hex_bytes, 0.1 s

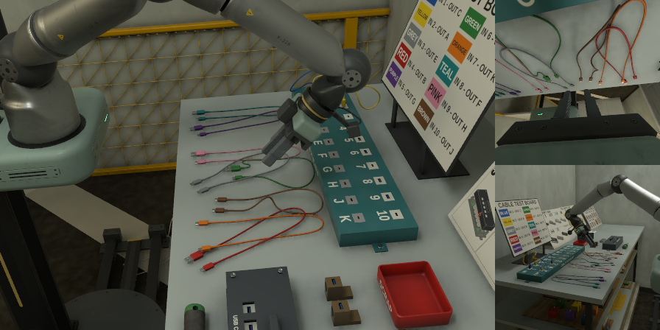R 13 554 866, -65 76 2, -1 1 -100, 25. Camera 656, -3 55 83, 100 5 0

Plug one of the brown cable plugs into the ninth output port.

81589F8DC825786834C59
